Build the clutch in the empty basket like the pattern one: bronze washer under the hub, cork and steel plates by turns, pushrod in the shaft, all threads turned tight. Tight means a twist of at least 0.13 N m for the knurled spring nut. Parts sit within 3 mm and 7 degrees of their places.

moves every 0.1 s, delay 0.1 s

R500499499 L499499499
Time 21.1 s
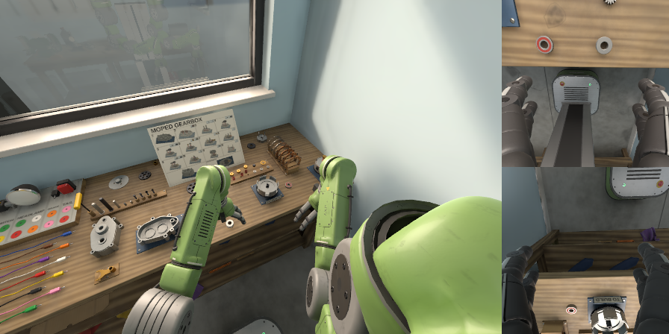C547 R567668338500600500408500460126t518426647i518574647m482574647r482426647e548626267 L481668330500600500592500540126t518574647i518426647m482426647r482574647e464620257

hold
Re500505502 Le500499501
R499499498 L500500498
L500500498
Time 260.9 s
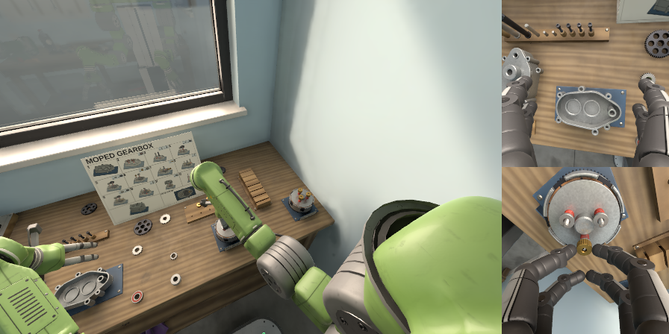C547 R494670337531595501499500600019t519482647i518517646m482508644r482491644e526620279 L367656297471591531590515542126t518574647i518426647m482426647r482574647e441625230

R500499504500458500500t500498500i500503500m500509502r500492502e509505486
R499503503500459500500i500502500m500509502r500492502e511510485
R499503502500466500500i500501500 Le499499500
R500503501500475500500m500504501r500496501e508511491 Le500497500
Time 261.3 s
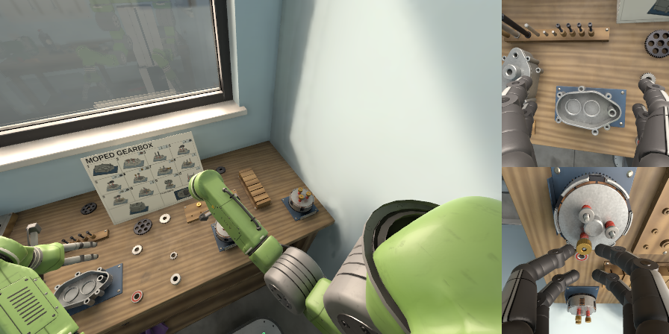C547 R493670339526595516449500586024t519479647i518520646m482517646r482483646e529621275 L367655297471591531590514542126t518574647i518426647m482426647r482574647e441625231

R500501501501486500500
hold
hold
hold
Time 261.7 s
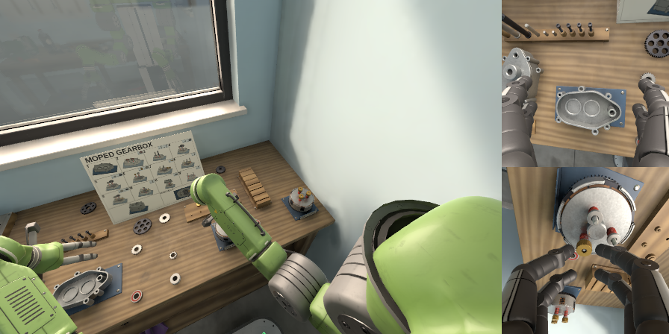C547 R492670339524595521435500576025t519479647i518520646m482520646r482480646e531623272 L367655297471591531590515542126t518574647i518426647m482426647r482574647e441623230

R501500499500501500500t500504499i500498500m500498500r500502500
R501500498500504500500t500507499i500495500m500496500r500504500
R502500498500512500500m500495500
R502500497500522500500t500499500i500495500m500495500r500504500
R502500497500532501500t500501500i500499500m500499500r500501500
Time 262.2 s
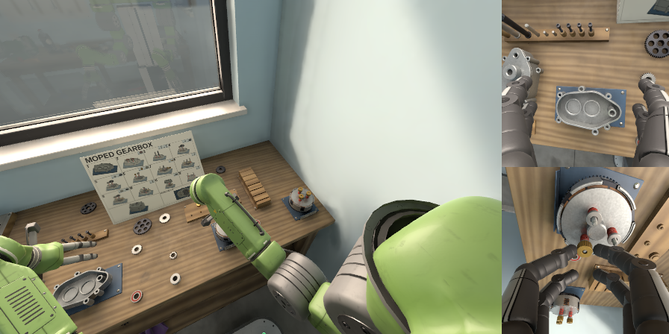C547 R493670339525595519441500580017t519484647i518517647m482517646r482483646e530623273 L367655297471591531590515542126t518574647i518426647m482426647r482574647e441624230

R502500496500540500500t500510496i500487495m500488495r500512495
R502499495500543500500t500519492i500476488m500477489r500523489
R501499495500542500500t500522490i500471485m500474486r500526486
R501499496500535501500t500519491i500474487m500484491r500516492
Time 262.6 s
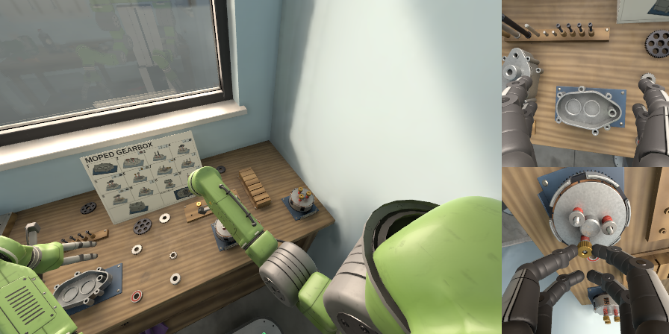C547 R494670337531595503490500600013t518485646i518514646m482506643r482494642e526621278 L367655297471591531590515542126t518574647i518426647m482426647r482574647e441624230

R501499497500526501500i500475489m500486493r500515493
R501498498500515500500t501517492i500478490m500488494r500513494
Rt501516493i500479491m500489495r500511495
Ri500480491m500490495r500510495
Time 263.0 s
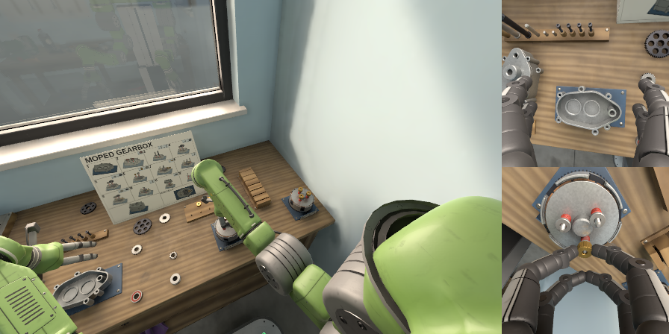C547 R493670335530595491529500596013t518485646i518514646m482505643r482494642e524619282 L367655297471591531590515542126t518574647i518426647m482426647r482574647e441624230

Rt501515494i500481492m500491496r500509496
Rt501514494i500482492m500492496r500508496
Ri500483493r500507497
Rt500513495i500484494m500493497
Ri500485494r500506497
Rm500494497
Rt501512495i499486495m500495498r500505498
Ri499487495
Rt501511495i499487495m500496498r500504498
Rt500506498i500493498m500498499r500502499
Rt499500500i500499500m500499500r500501500
R501497500500498500500t500499500i500501500m500501500r500499500
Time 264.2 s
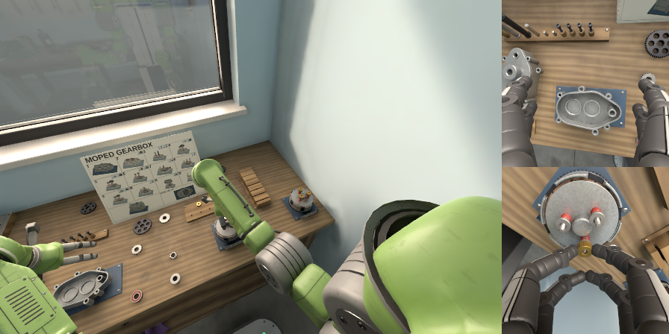C547 R493670335530595491530500595015t518484647i518515647m482507643r482493643e524619282 L367655297471591531590515542126t518574647i518426647m482426647r482574647e441624230

R501496500500495500500t500499500i500502500m500501500r500499500
R501496501500483500500t500499500i500502500m500502500r500498500
R501497503500465500500t500498500i500503500m500503500r500497500
R501499504500453502500t500496499i500504500m500509501r500492501e510506484
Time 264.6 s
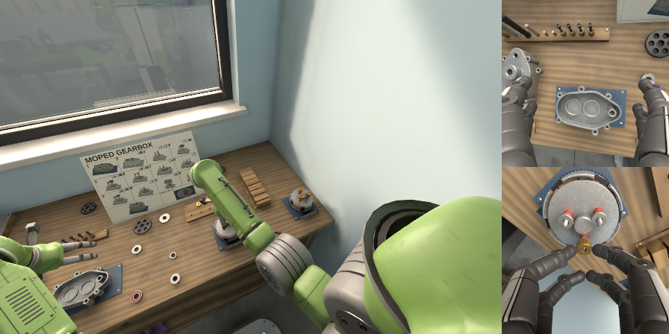C547 R493669336531595496512500599019t518482647i518517647m482508644r482492643e524618282 L367655297471591531590515542126t518574647i518426647m482426647r482574647e441624230

R501500504499450504500m500510502r500491502
R501502504497455507500m500509502r500491502
R501505504493464512500t501500500m500506502r500494502
R501507505490471514500
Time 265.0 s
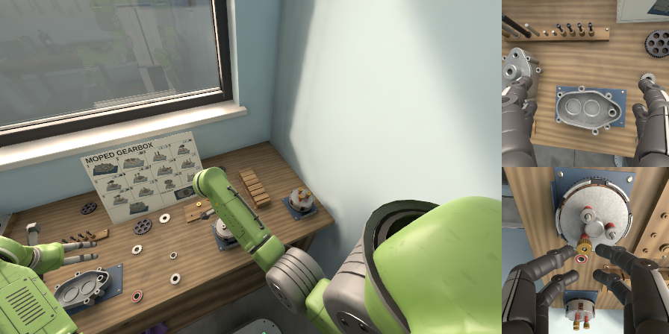C547 R493670339520597512447501585026t518478646i518520647m482518646r482482645e530622275 L367655297471591531590515542126t518574647i518426647m482426647r482574647e441624231

R501507505489475513500r500498501
R501505503490481510500
R501502501494490506500
R501501499498496502500i500501500
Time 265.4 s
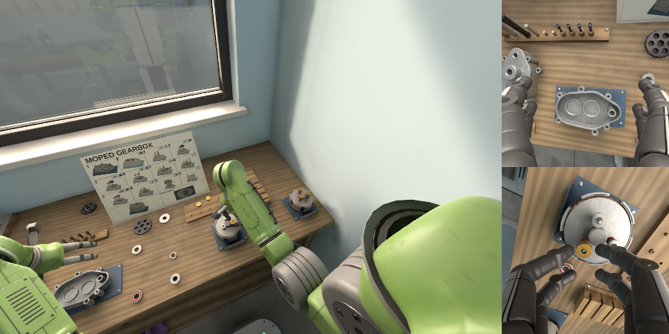C547 R492672340501600501423500563025t519479647i518520646m482520646r482480646e533624276 L367655297471591531590515542126t518574647i518426647m482426647r482574647e441624230

hold
hold
R500499499
hold
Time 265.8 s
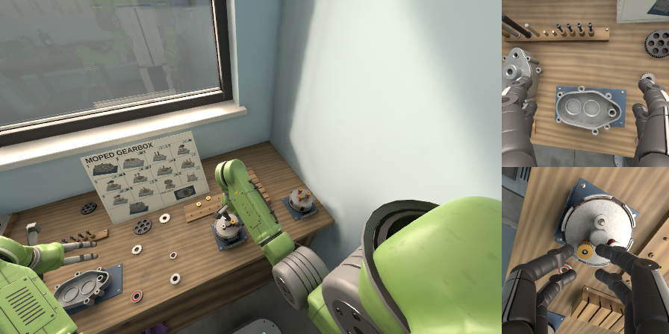C547 R492673340500600500421500562025t519479647i518520646m482520646r482480646e533624276 L367655297471591531590515542126t518574647i518426647m482426647r482574647e441624230

Ri500501500
hold
R501500500i500502501
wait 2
Rt500503500i500498500m500498500r500502500
R500500499t500505500i500495500m500495500r500505500
Rt500505500i500495500
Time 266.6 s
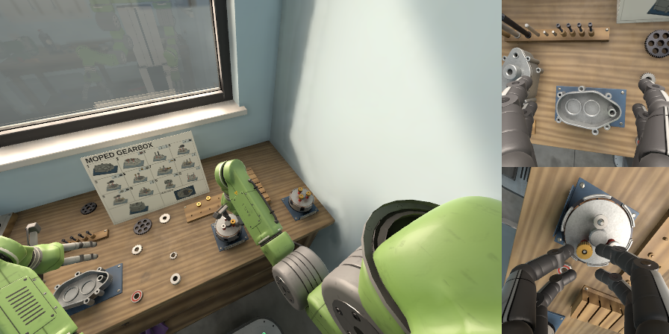C547 R492672340500600500421500562024t519480647i518520647m482520646r482480646e533624277 L367655297471591531590515542126t518574647i518426647m482426647r482574647e441624230

R500500499t500505500i500495500m500495500r500505500
Rt499500500i500495500m500495500r500505500
Ri500495500m500495500r500505500
Ri500500499m500495500r500505500
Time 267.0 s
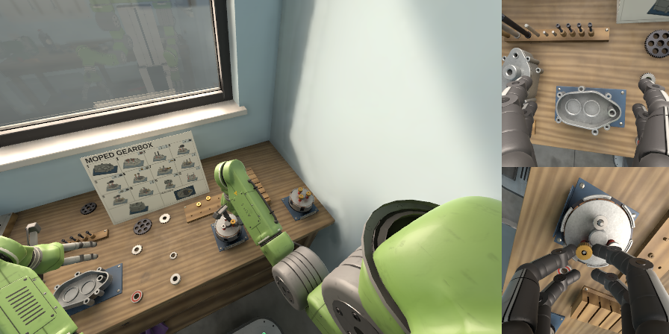C547 R492673340500600500422500562016t519483647i518515647m482514647r482486647e533624276 L367655297471591531590515542126t518574647i518426647m482426647r482574647e441624230

Ri500500499m500495500r500505500
Rm500495500r500505500
Rm500495500r500505500
Rt501505498i500494498m500495498r500505498
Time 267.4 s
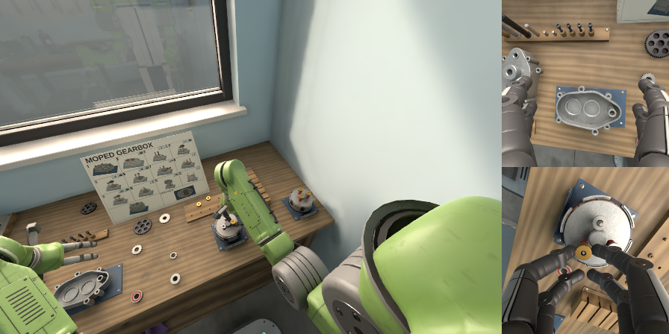C547 R492673340500600500422500562017t518482647i518515647m482508647r482492647e533624276 L367655297471591531590515542126t518574647i518426647m482426647r482574647e441624230

Rt501515494i500481492m500483491r500517491
Rt500523490i500470484m500472482r500528482
Rt500525488i500467481m500469479r500531479
Ri500467480
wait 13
R501499499500501500500
R501499499500505500500
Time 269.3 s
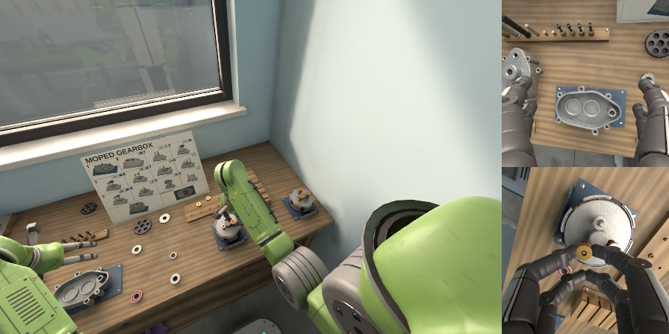C547 R492673340500600500422500562012t518485646i518513646m482505645r482495645e533624276 L367655297471591531590515542126t518574647i518426647m482426647r482574647e441624230

R502499499500508501500
R502499498500510501500
R502499498500511500500
R502499499500511500500
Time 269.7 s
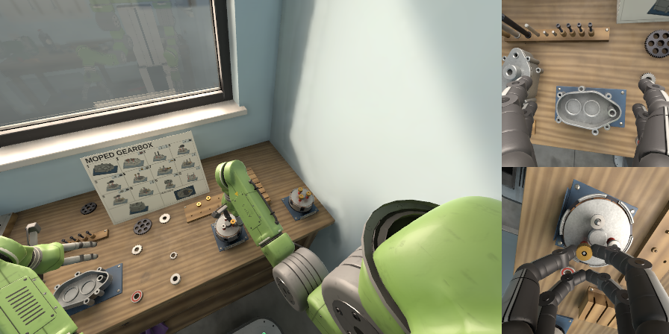C547 R492673340500600500429500571012t518485646i518513646m482505645r482495645e534625276 L367655297471591531590515542126t518574647i518426647m482426647r482574647e441624230

R502499499500510500500t500522489i501470483m500472482r500527482
Rt500524488i501467481m500470480r500530480
R502499500500502500500i501467481
Ri501467481
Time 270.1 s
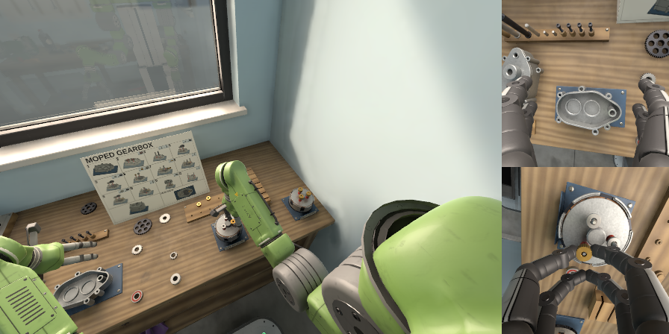C547 R493673339500600500437500578012t518485646i518513646m482505645r482495645e534625276 L367655297471591531590515542126t518574647i518426647m482426647r482574647e441624230

Ri501467481
R502499500500501500500
R502499499500504500500
R502499499500508500500
R502499499500509500500
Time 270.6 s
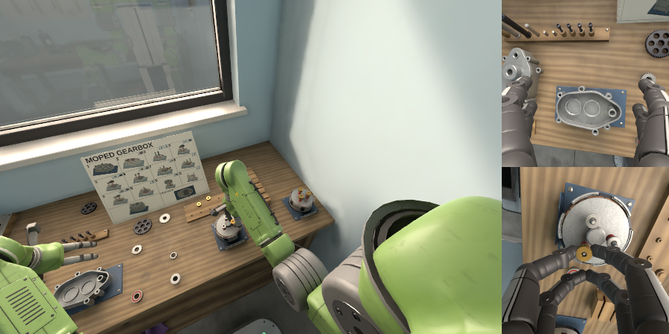C547 R493673339500600499440501580012t518485646i518513646m482505645r482495645e534625276 L367655297471591531590515542126t518574647i518426647m482426647r482574647e441624230

R502499499500510500500
R502499498501510500500
R502499498501509501500e501500498
R502499499500506501500
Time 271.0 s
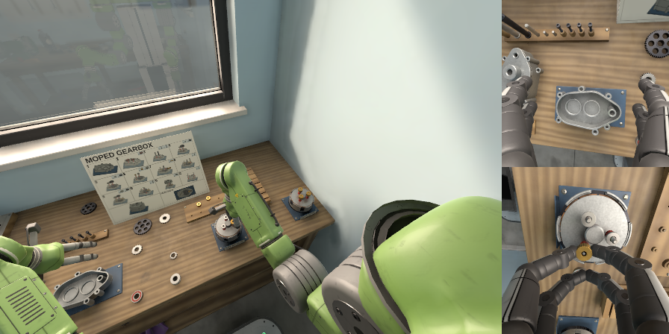C547 R493673339500600500452500588012t517485646i518513646m482505645r482495645e534626275 L367655297471591531590515542126t518574647i518426647m482426647r482574647e441624230

hold
hold
hold
R501499499500504500500
R501499498500508500500
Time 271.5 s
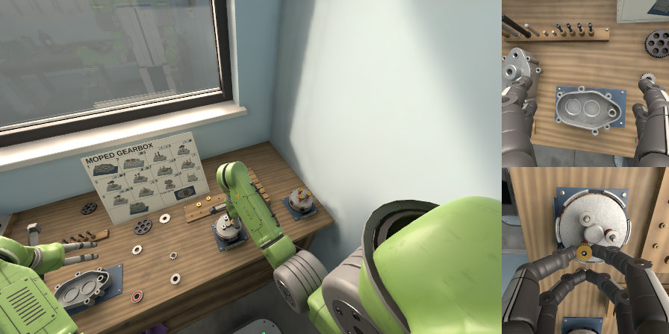C547 R493673339500600500455500589012t517485646i518513646m482505645r482495645e534627275 L367656297471591531590515542126t518574647i518426647m482426647r482574647e441624230

R501499498500510500500
R502499498500510500500
R502499498500510500500
R501499498500509500500
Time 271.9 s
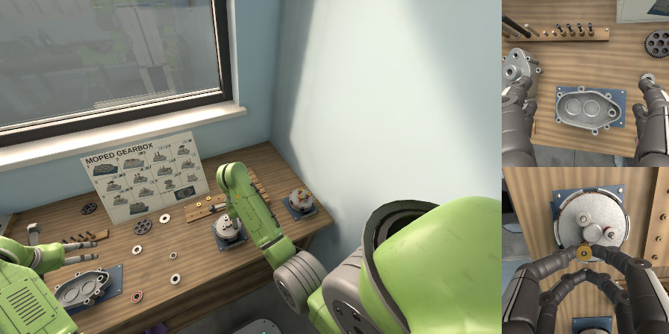C547 R493673338500600500466500594012t517485646i518513646m482505645r482495645e534627275 L367656297471591531590515542126t518574647i518426647m482426647r482574647e441624230

R501499498500506500500
hold
hold
R501499499500504500500
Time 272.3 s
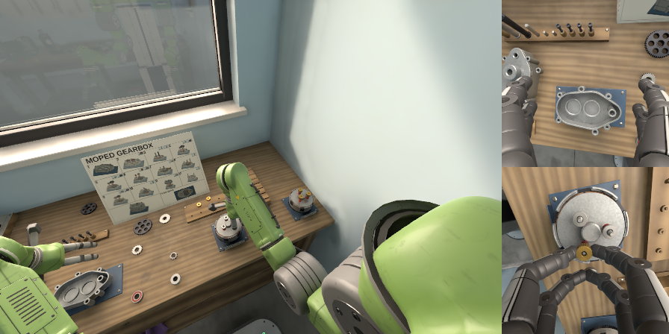C547 R494673338500600500475500597012t517485646i518513646m482505645r482495645e534628275 L367656297471591531590515542126t518574647i518426647m482426647r482574647e441624230

R501499498500508500500
R501499498500510500500
R501499498500510501500
R502499498501510501500
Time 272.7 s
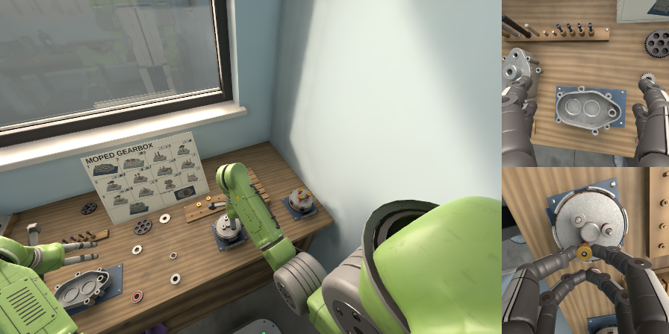C547 R494673337500600499485501599012t517485646i518513646m482505645r482495645e534629274 L367656297471591531590515542126t518574647i518426647m482426647r482574647e441624230

R502499498501509500500
R502499499500506500500
hold
R503499500500501500500
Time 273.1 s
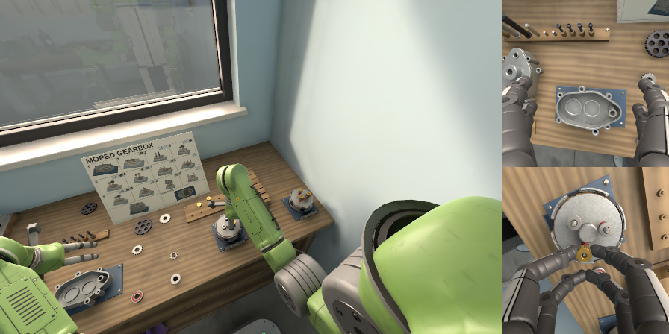C547 R494673337500600500495500600011t518485646i518513646m482505645r482495645e535629274 L368656297471591531590515542126t518574647i518426647m482426647r482574647e441624230

hold
Rt501518492i500474487m500476486r500524486
Rt500506498i500491497m500491496r500509496
Rt500499500i500501500m500501500r500499500
